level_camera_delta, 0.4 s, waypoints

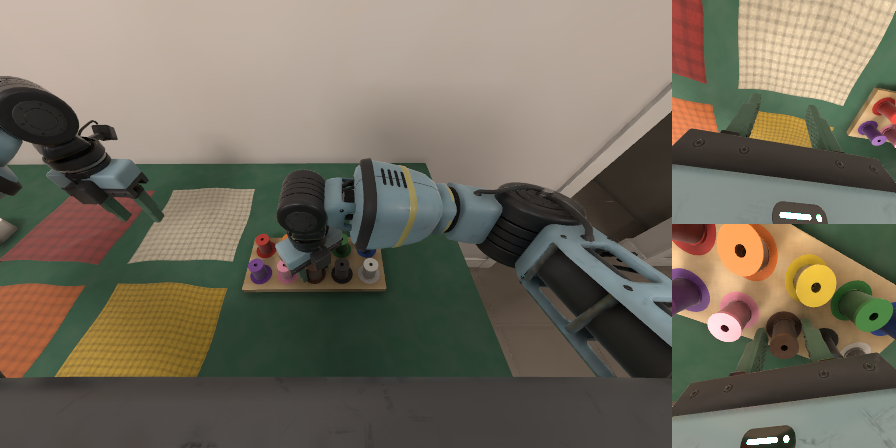R -47 442 223, -1 100 0, 80 0 60, 45. L -400 348 297, -1 100 0, 100 1 -3, 59. Base. Head 0 52. Camera 479, 0 79 62, 100 0 0

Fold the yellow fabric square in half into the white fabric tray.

R500488500500501500500 L500500500 B500500500 E503500
